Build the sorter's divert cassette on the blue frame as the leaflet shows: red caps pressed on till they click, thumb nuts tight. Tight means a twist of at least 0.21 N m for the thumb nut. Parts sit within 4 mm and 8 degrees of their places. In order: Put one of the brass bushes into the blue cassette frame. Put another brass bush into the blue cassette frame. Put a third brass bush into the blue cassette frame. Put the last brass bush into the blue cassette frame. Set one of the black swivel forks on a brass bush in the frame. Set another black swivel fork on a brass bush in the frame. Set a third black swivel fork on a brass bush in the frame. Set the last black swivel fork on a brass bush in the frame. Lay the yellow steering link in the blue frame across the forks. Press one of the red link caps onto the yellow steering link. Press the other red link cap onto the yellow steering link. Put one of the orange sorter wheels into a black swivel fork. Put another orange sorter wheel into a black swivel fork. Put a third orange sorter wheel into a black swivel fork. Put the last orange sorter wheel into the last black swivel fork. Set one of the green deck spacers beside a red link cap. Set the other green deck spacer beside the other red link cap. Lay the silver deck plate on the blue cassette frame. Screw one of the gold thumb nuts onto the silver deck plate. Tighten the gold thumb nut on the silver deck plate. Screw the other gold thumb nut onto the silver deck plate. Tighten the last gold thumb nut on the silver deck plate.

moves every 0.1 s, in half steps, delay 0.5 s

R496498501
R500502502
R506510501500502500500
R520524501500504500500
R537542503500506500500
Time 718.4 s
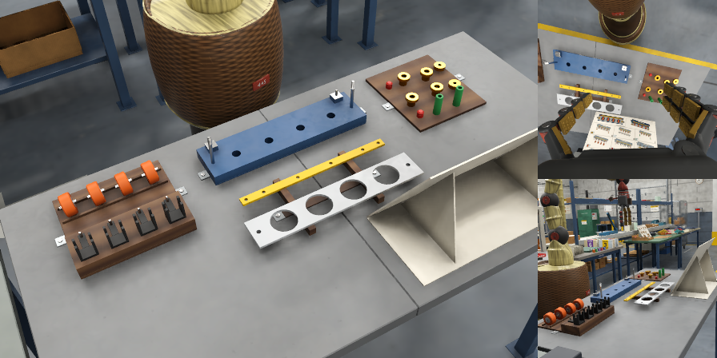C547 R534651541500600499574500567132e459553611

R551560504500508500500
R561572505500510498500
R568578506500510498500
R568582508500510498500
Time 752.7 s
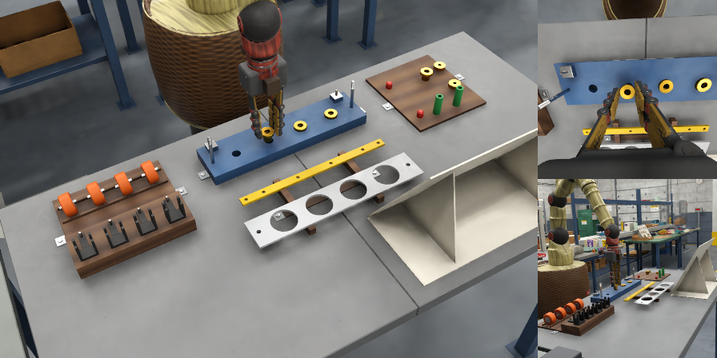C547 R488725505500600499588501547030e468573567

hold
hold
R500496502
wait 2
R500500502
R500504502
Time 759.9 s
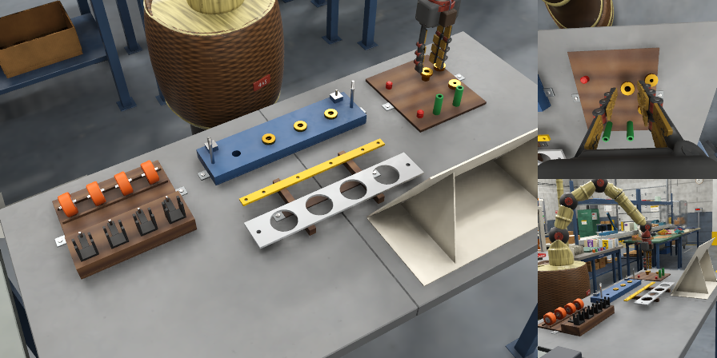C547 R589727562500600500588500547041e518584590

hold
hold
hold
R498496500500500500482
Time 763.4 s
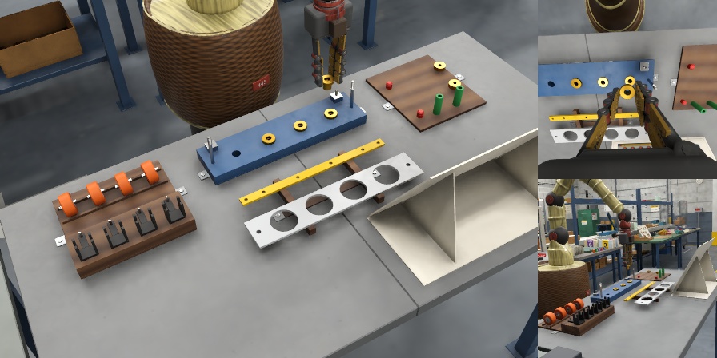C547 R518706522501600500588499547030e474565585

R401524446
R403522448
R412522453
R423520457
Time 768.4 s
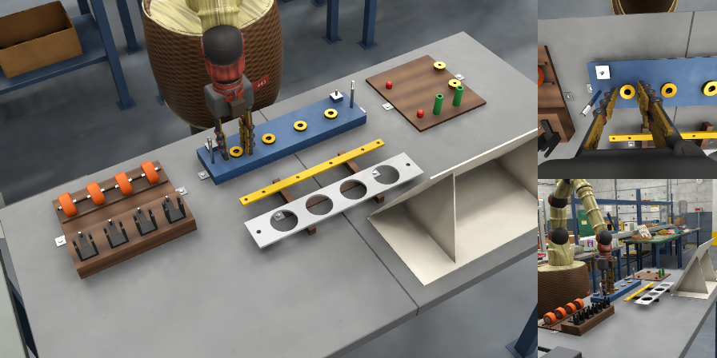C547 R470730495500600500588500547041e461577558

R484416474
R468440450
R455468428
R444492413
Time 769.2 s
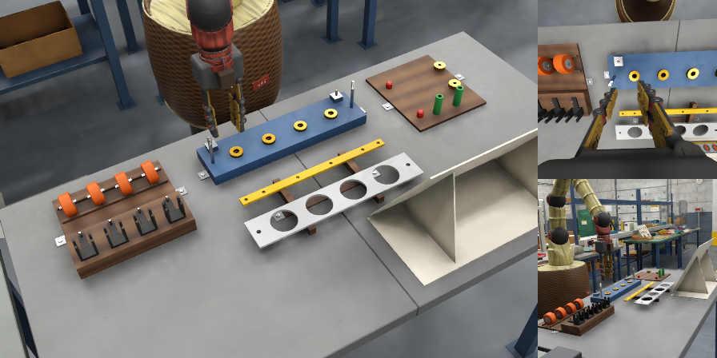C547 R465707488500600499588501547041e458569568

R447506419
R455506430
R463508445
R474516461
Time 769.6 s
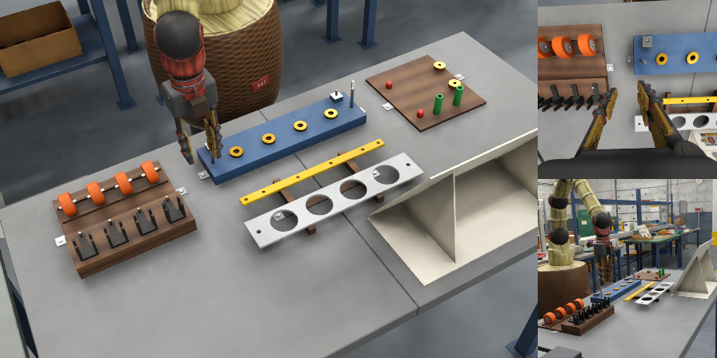C547 R452709467500600501588500547041e452578552

R485522478
R493520493
R498510500
R501502504
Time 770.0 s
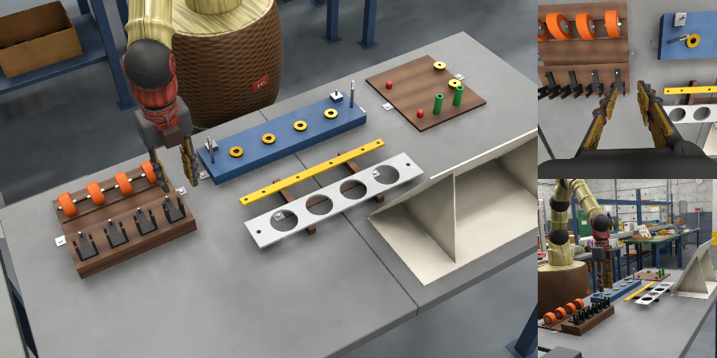C547 R443711453500600501588500547041e449584543

hold
hold
hold
R500506502500500500505
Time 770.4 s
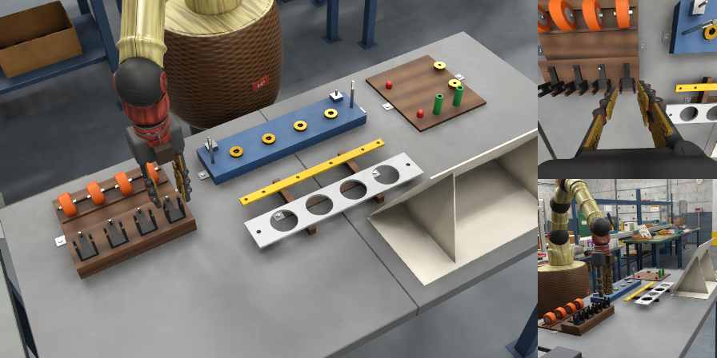C547 R440715448499600500588500547041e447589538

R498518502
R499532504
R498538502
R500532502
R501520504
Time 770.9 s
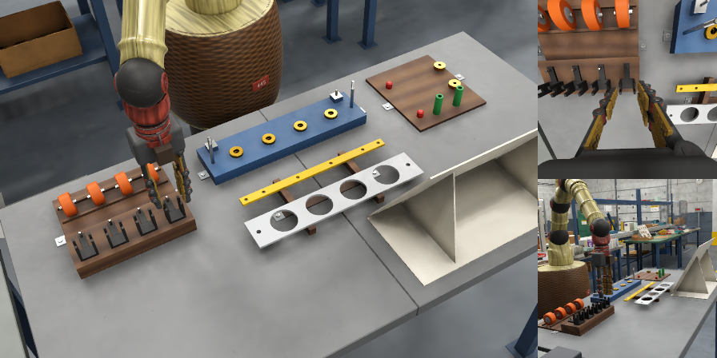C547 R440716448499600500588501547041e447589538

hold
R501498504
hold
hold
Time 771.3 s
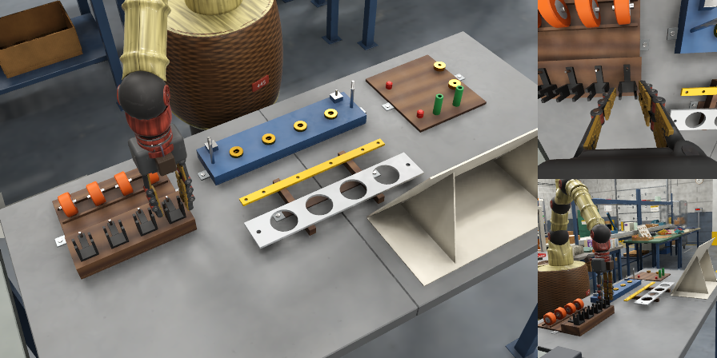C547 R440724448499600500588500547046e446593535

R500496502498500500482
hold
hold
hold
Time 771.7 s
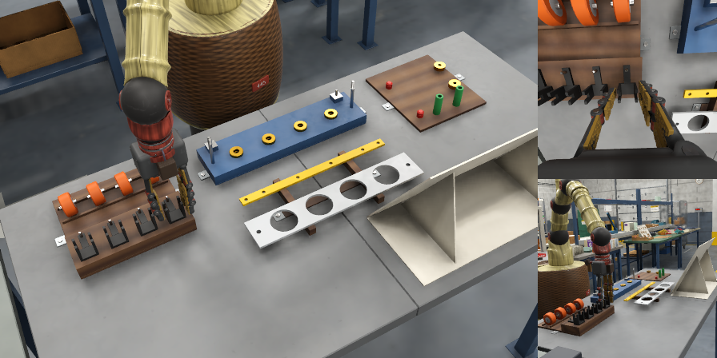C547 R440725448499600500588501547046e446594534

hold
hold
hold
hold
hold
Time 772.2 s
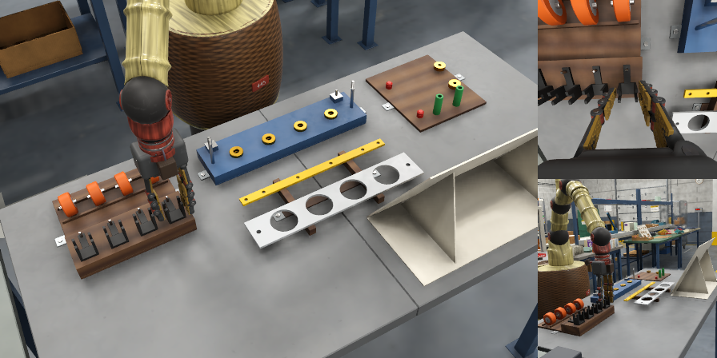C547 R440725448499600499588501547044e447594535

R501486504
R501474504
R501448504
R503430510
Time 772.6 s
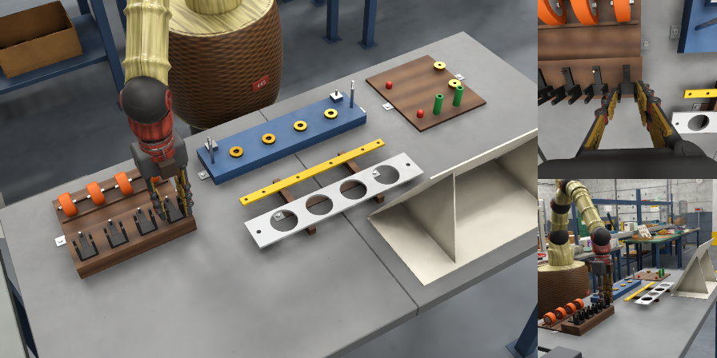C547 R440725448499600499588501547036e447594535

R513416522
R527418542
R540438565
R551460581502500500500
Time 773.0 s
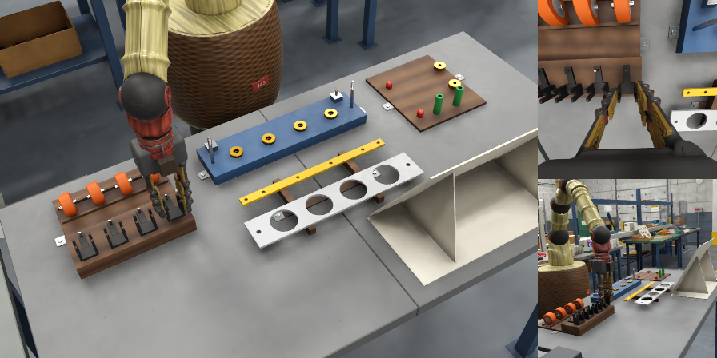C547 R440721449499600499588501547036e447591536

R557480593
R559484594
R559490596
R559494596
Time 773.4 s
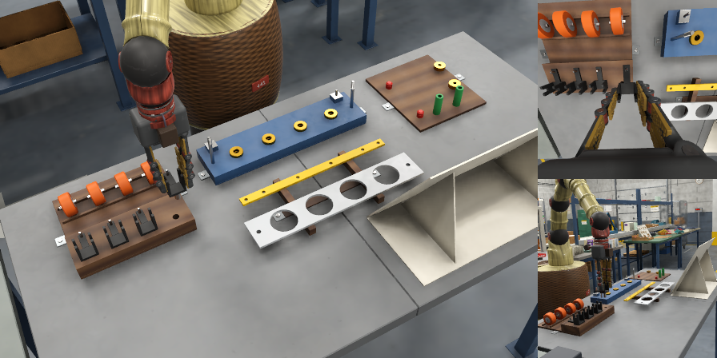C547 R445706456499600498588502547036e449581547

R557504593
R551516585
R541532571
R530546554
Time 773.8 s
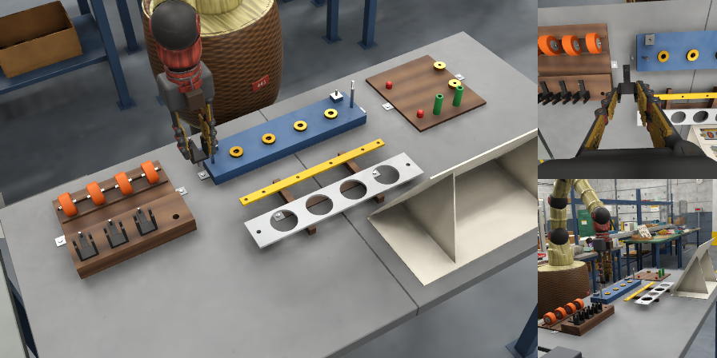C547 R455703472499600499588502547036e453574557

R519550532
R508546515
R503532506
R501518504
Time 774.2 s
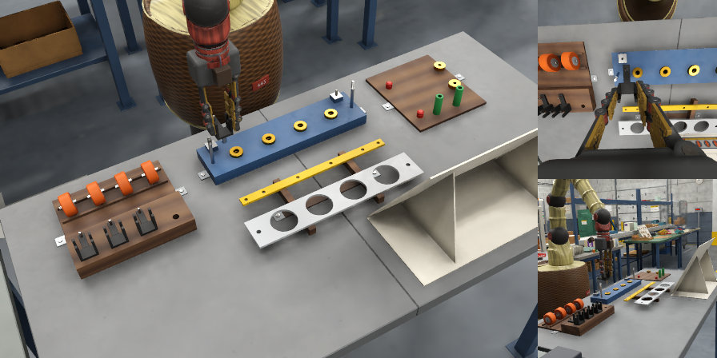C547 R467706491499600499588501547036e458568570

R499506504
hold
R500496502
hold
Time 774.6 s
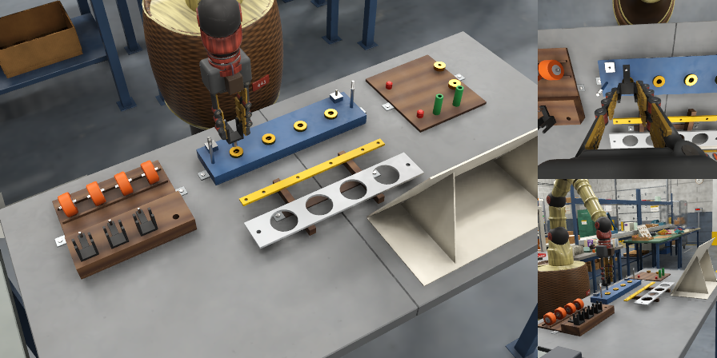C547 R470716495499600500588501547036e460571567

hold
R502504502
R502514502
R503524504
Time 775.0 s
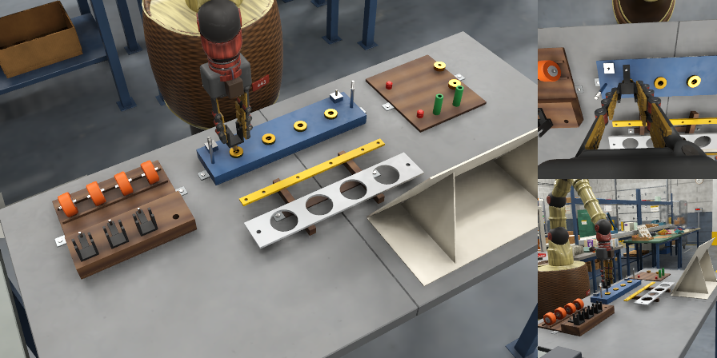C547 R470718495500600500588501547036e460571566

R500528502
R498524502
R498516502
hold
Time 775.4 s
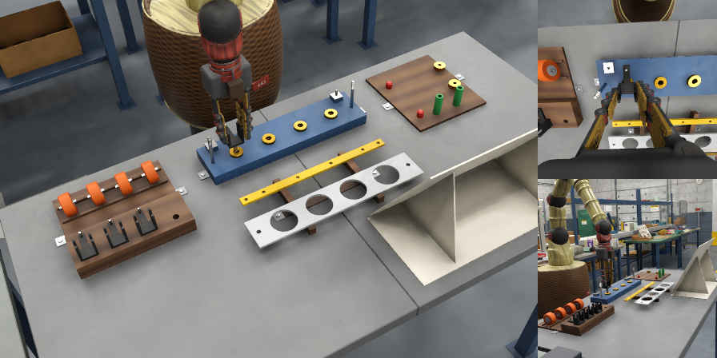C547 R470719495499600500588501547036e460572565

hold
R501498504
hold
R501498504500500500510
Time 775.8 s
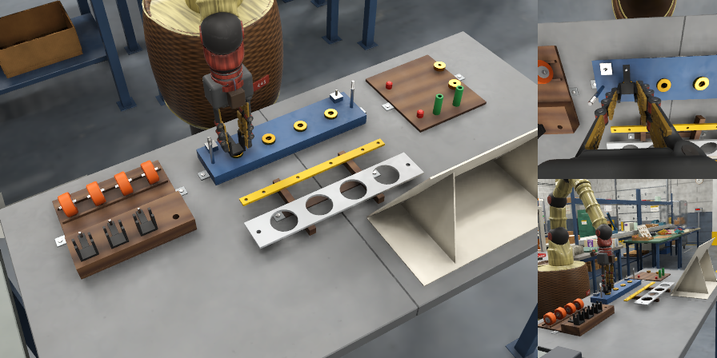C547 R470724495499600500588501547036e460574562

hold
hold
hold
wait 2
R500490502
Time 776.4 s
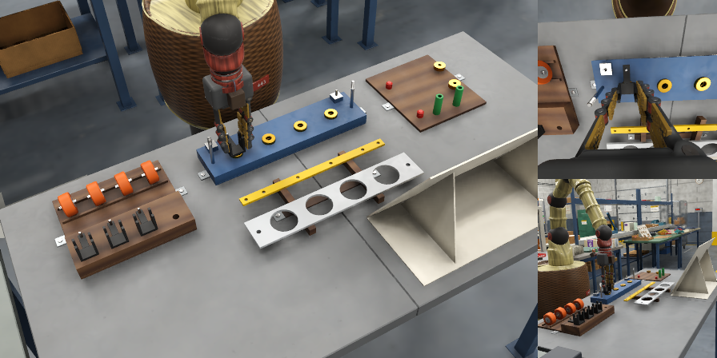C547 R470725495499600499588501547037e460575562

R500480502
R501460504
R501440504
R498428498
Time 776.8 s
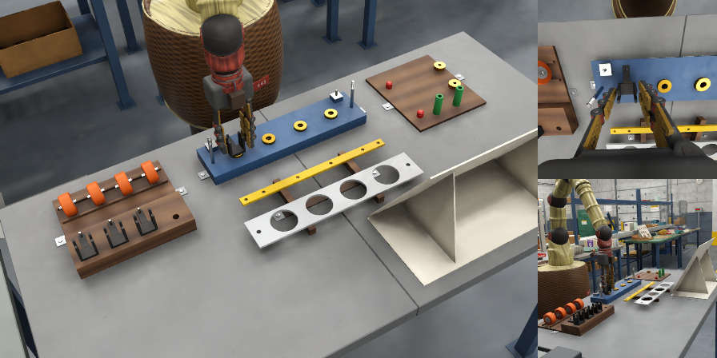C547 R470725495499600500588501547046e460575562

R493428491
R480446477
R465464457
R449484441
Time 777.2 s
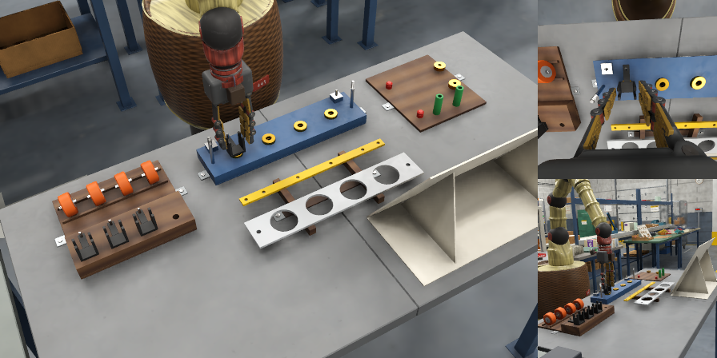C547 R470718495500600499588501547046e460572566

R436492423
R428500414
R426504412
R426508412
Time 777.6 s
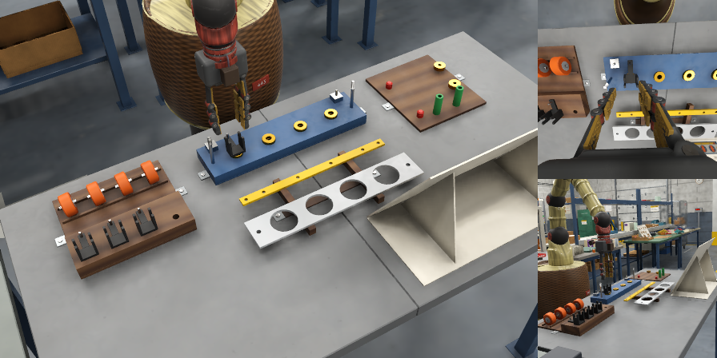C547 R466707490500600499588501547046e458569569

R426508412
R428508414
R428508414
R433508421
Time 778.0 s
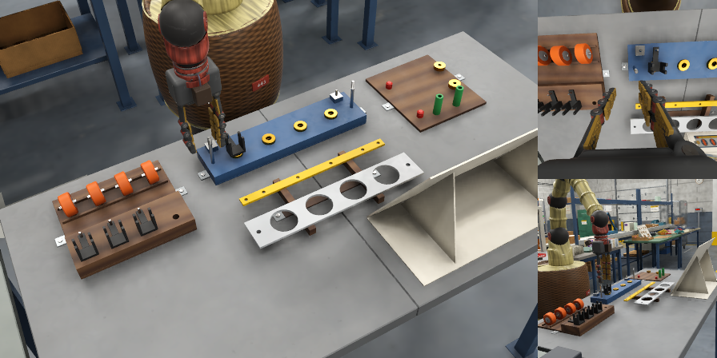C547 R453707473500600500588500547046e452574557

R443506432
R455506446
R466514463
R478518477
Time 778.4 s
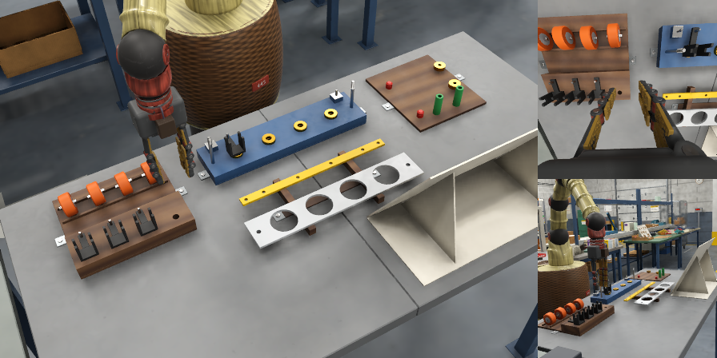C547 R438710455500600501588500547046e446584544

R491518491
R500510498
hold
hold
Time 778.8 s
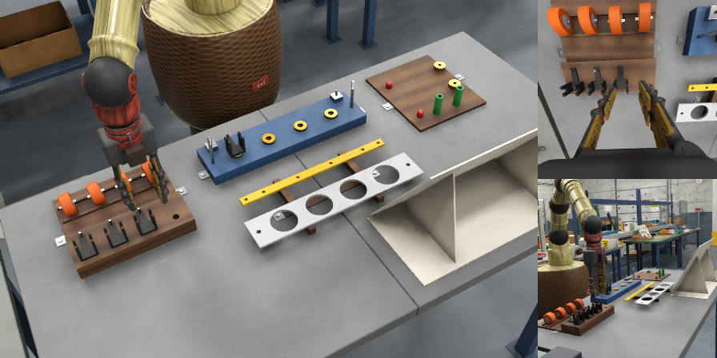C547 R428712444500600500588500547046e442591536

hold
R499506504
R499518504
R501532504
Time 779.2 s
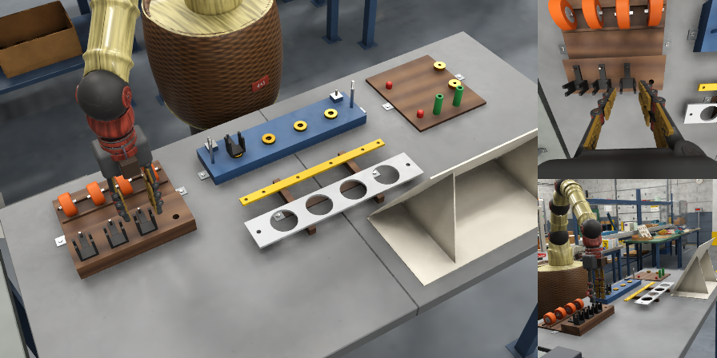C547 R426715441499600500588501547046e440595533

R500538502
R500532502
R500518502
R501506504
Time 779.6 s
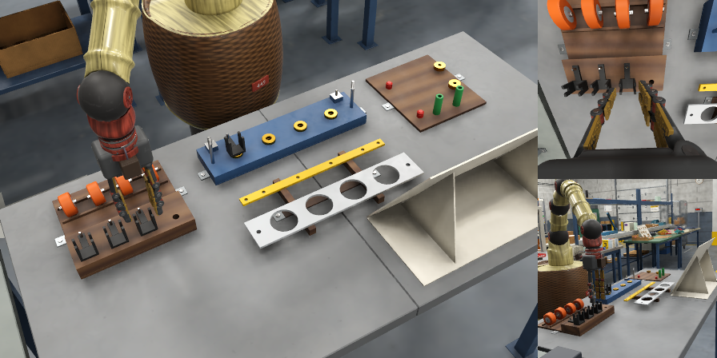C547 R426717441499600500588501547046e440596533

hold
hold
hold
hold
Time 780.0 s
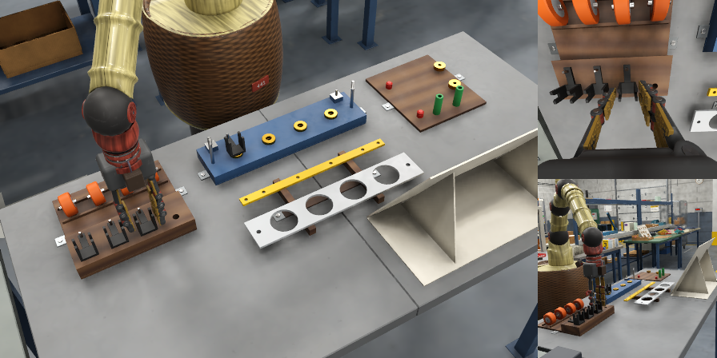C547 R426724441499600500588501547046e440599530

R500496502500500500482
hold
hold
hold
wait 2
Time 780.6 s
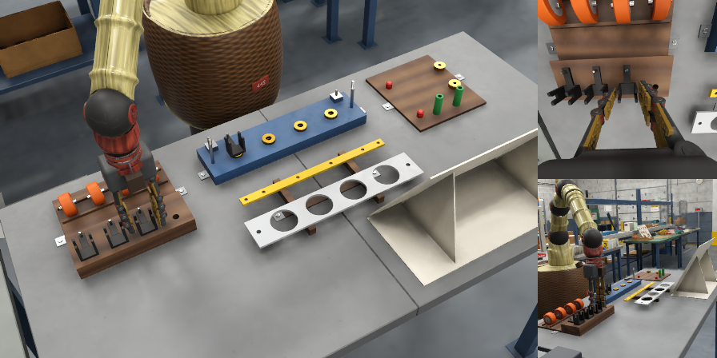C547 R426725441499600500588501547046e440599530

hold
hold
R499490504
R499478504
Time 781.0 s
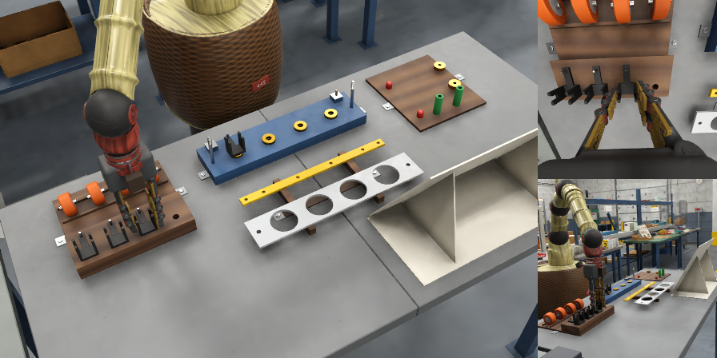C547 R426725441499600500588501547037e440599530

R501456504
R503432506
R515418516500500500490
R531416534
R551434553
R565458569
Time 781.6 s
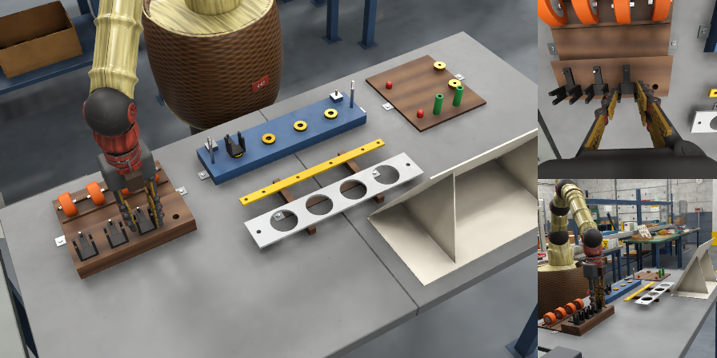C547 R426723441499600500588501547036e440597532

R575480582
R580488585
R582490587
R582490589
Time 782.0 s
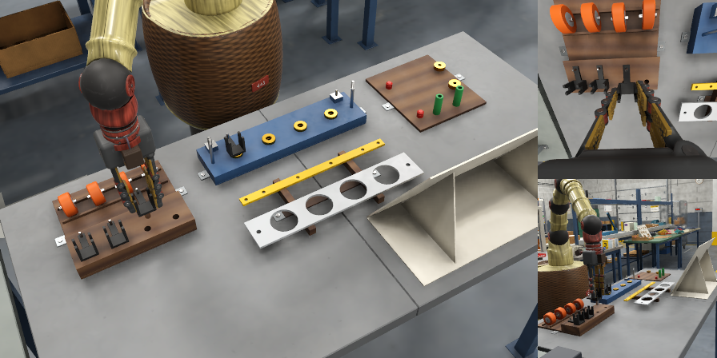C547 R430708445499600499588501547036e443586540

R582490589
R582492587
R582494587
R582498587
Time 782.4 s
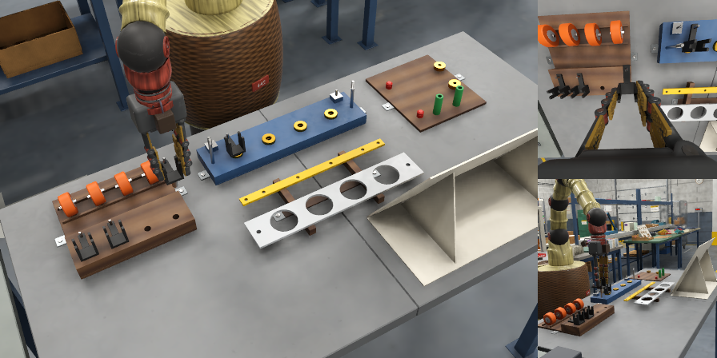C547 R444704459499600499588502547036e449579549

R582504587
R580516585
R573528578
R561538566
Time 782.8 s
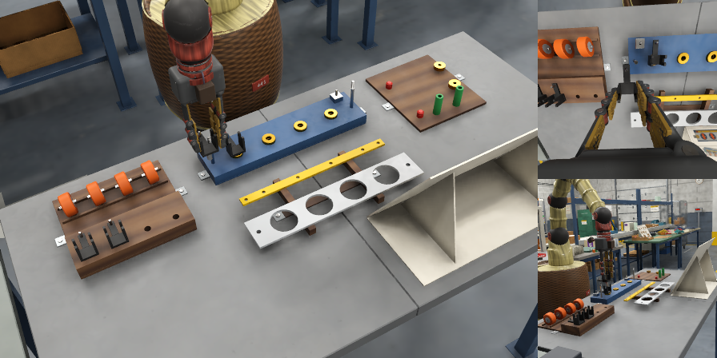C547 R463703478499600499588502547036e457570565

R546544550
R532544536
R519534519
R508524511
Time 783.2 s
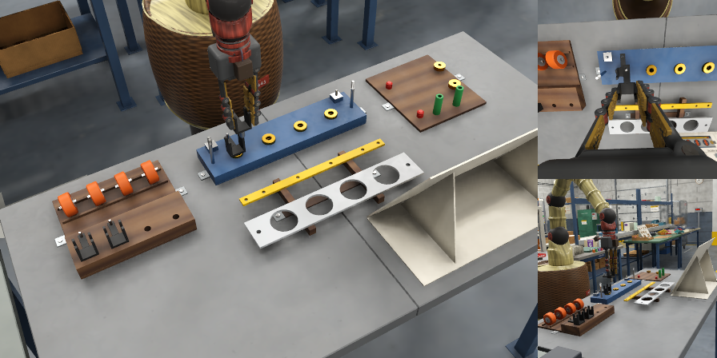C547 R479706495499600499588502547036e463567574

R501512504
hold
R498498502
hold
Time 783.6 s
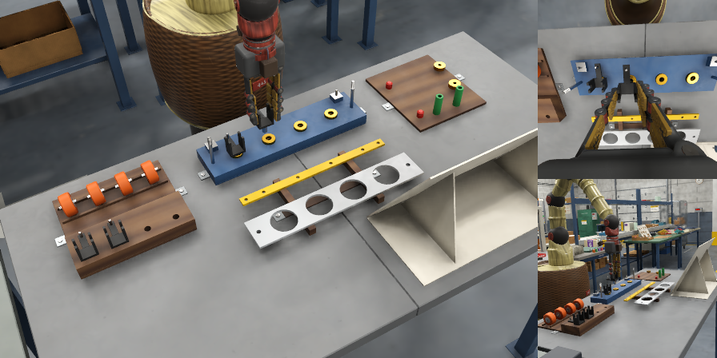C547 R488715504499600500588501547036e467569573

hold
R500504502
R500514500
R500526500
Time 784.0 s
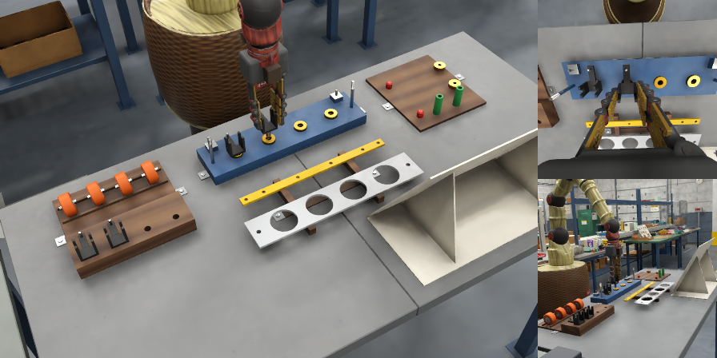C547 R488717505500600500588500547036e467570572

R500530500
R500524502
R500514502
hold
hold
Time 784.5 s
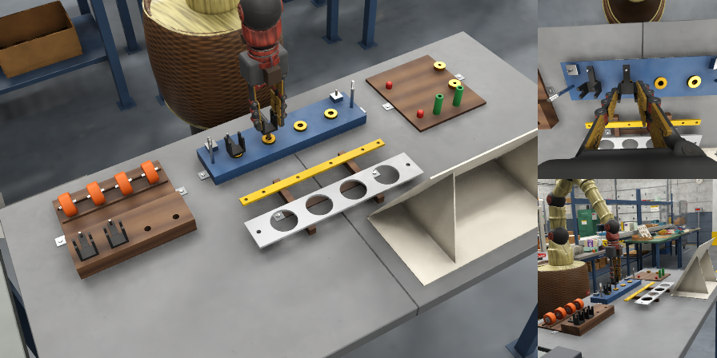C547 R489720505500600500588500547036e468571570

hold
R498498502500500500510
hold
hold
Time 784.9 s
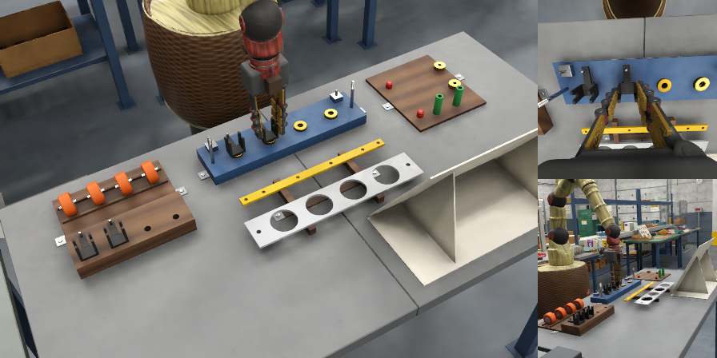C547 R489725505500600500588500547036e469573567

hold
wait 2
R500494502
R500486502
R500470502
